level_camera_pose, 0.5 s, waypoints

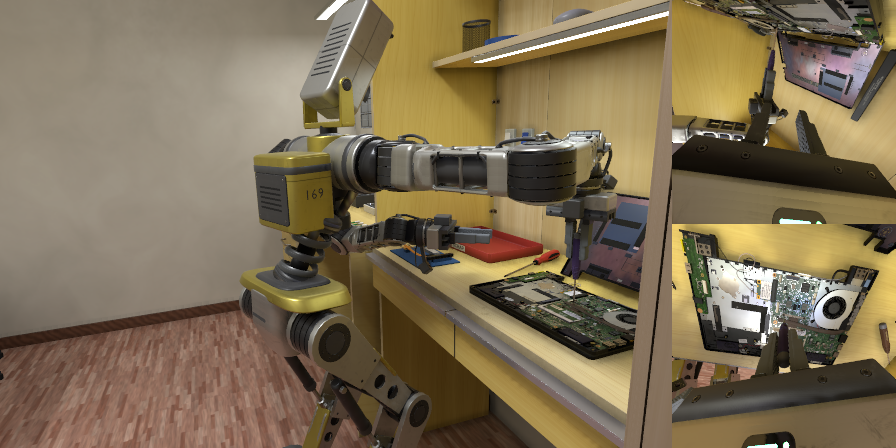R 468 272 838, 0 100 0, 66 0 -75, 13. L 323 260 952, 90 0 -43, 43 0 90, 36. Base. Camera 399, -1 22 98, 100 5 0
R617568460500600500566500425013 L581565488590500457543500590036 B500500500

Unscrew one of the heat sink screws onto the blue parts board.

R617567460500600500474500403000
